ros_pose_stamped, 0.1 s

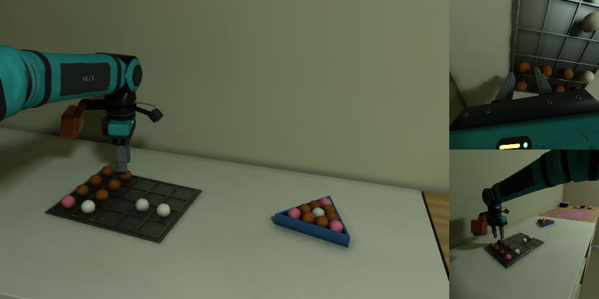R 849 292 57, 0 0 -100, -80 -60 0, 39. Camera 166 -444 558, 76 50 -42, 56 -83 5
pose: {position: {x: 0.8489, y: 0.2918, z: 0.0568}, orientation: {x: 0.893, y: -0.450, z: 0.000, w: 0.000}}
gripper: {position: 0.0394}

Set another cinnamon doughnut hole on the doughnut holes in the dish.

pose: {position: {x: 0.8487, y: 0.2917, z: 0.0515}, orientation: {x: 0.893, y: -0.450, z: 0.000, w: 0.000}}
